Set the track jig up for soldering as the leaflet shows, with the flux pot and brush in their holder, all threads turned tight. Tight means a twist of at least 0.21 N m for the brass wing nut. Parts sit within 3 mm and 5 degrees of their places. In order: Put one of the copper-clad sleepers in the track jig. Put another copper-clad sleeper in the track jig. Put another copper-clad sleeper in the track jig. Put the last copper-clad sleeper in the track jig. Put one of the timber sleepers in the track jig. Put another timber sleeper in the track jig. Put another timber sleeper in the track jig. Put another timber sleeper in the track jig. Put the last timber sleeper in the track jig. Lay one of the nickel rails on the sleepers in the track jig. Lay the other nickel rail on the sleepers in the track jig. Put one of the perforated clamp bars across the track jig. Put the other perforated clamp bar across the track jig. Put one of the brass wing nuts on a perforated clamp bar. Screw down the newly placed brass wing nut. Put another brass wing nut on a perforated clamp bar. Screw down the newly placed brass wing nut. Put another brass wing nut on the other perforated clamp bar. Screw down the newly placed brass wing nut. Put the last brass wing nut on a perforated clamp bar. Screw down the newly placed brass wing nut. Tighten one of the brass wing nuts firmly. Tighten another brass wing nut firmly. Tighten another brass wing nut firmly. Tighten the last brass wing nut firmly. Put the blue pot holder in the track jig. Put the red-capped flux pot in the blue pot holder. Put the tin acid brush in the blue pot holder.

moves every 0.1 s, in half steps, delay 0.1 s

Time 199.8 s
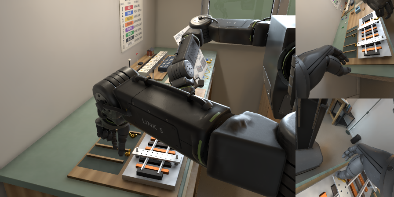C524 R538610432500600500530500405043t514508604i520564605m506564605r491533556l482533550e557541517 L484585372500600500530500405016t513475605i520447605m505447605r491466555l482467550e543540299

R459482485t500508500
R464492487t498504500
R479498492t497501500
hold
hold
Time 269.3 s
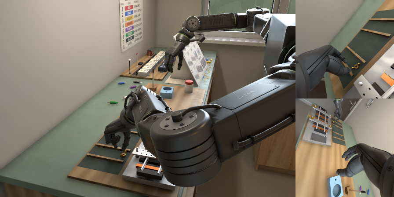C524 R531585522500600500421500439036t513515605i520564606m505564605r492534555l482533550e622535541 L479613416500600499588500453007t512475605i513447605m505464562r491466556l482467550e515556332

L505452502
L504462500500502500500
L503476501
hold
hold
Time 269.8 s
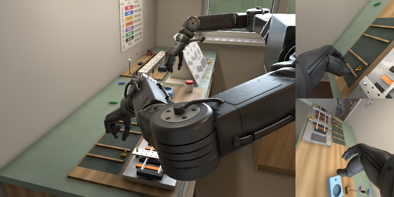C524 R531585522500600500421500439036t513515605i520564606m505564605r492534555l482533550e622535541 L479605417500600499588500452007t512475605i513447605m505464562r491466556l482467550e514552331

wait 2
Lt500501500i500498501m500500501
Lt500508502i500489502m499499510
Lt500521502i503477502m498490528
Lt500530499i506471499m498465539
Lt501527497i505477497m500454531
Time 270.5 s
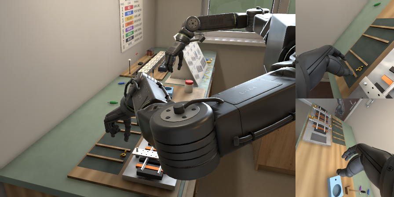C524 R531585522500600500421500439036t513515605i520564606m505564605r492534555l482533550e622535541 L479605417500600499588499452031t512488607i514429608m504460583r491466556l482467550e514552331

Li505487497m502459514
Lt500508498m502477502
Lm501490499
Li500499500
L504496498t500495501i500505501m500506500
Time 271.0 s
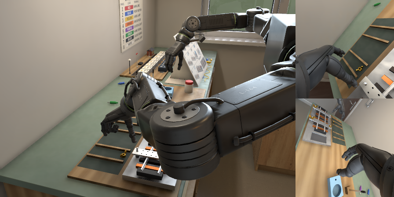C524 R531585522500600500421500439036t513515605i520564606m505564605r492534555l482533550e622535541 L479605417500600499588499452081t513510603i520411604m505411605r491466556l482467550e514552331

L505490502500502500500t500489501i500511501m500512500e496488502
L508490503500504500500t500488501i500511500m500512500
L509498507500506500500t500488500i500507499m500512500
L509514507500506500500t500489500i500508499m500512500
L508528503t500488500i500511500m500512500
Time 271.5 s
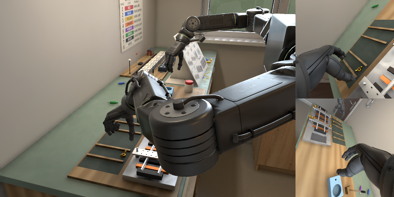C524 R531585522500600500421500439036t513515605i520564606m505564605r492534555l482533550e622535541 L480604418500600499586499450058t513496605i520425605m505427605r491466556l482467550e514551331

L504540500502504499500t500488500i500512500m500512500
L504546498t500489500i500512500m500511500
L504544498t500491500i500505500m500505500
L504538498t500497500i500505500m500504500
L502528499i500502500m500501500
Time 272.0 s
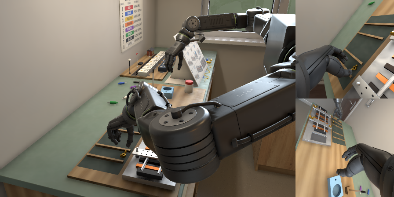C524 R531585522500600500421500439036t513515605i520564606m505564605r492534555l482533550e622535541 L481612418501600500585499448026t513480605i520440605m505442605r491466556l482467550e514555332

L502520499t500497499i500504499m500504499r500500499l501500499
Lt500498500i500502500m500501500r501500500l501500500
L501506497t500496499m500502499
Lt500493498i499504499m500503499r500500498l500500498
L501500497t500501500i500501500m500499500r499500500l499500500
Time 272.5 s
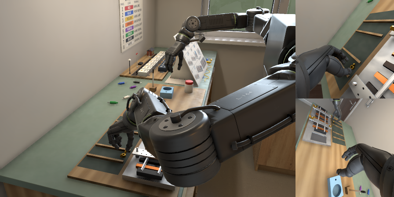C524 R531585522500600500421500439036t513515605i520564606m505564605r492534555l482533550e622535541 L481616418501600500585499448020t513477604i520444605m505445605r492466555l483467550e515557332

Lt500502501i500499500l500500501
Lr500500501l500500501
L502500499
L502506499
L504516498
L504526498
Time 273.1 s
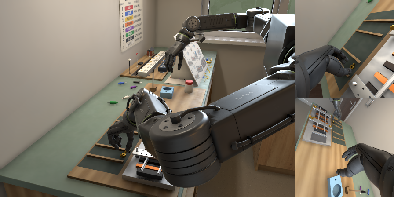C524 R531585522500600500421500439036t513515605i520564606m505564605r492534555l482533550e622535541 L481616418501600500585499448021t513477605i520444605m505444605r492466555l482467550e515557333

L504534498
L504530498
L504522498
hold
L501504497
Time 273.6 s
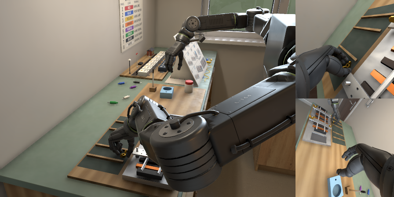C524 R531585522500600500421500439036t513515605i520564606m505564605r492534555l482533550e622535541 L481622418501600500585499448021t513477605i520443605m505444605r492466555l482467550e515560333

hold
Lt500497500i500502500m500502500
Lt500494500i500504500m500504500
Li500504500m500504500
Lt500495500i500504500m500504500
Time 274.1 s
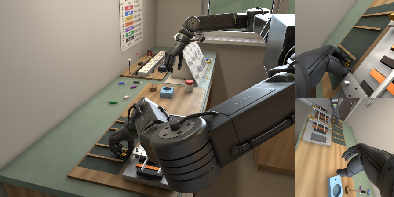C524 R531585522500600500421500439036t513515605i520564606m505564605r492534555l482533550e622535541 L481623418501600500585499448015t513474605i520446605m505446605r492466555l482467550e515560333

Lt500496500i500505500m500504500
Lm500504500
Lt500498499i500501500m500500499
Lt501493498i499502499m500501499r500500499l500500499
Lt501488496i499504498m500503498r500500497l501500498
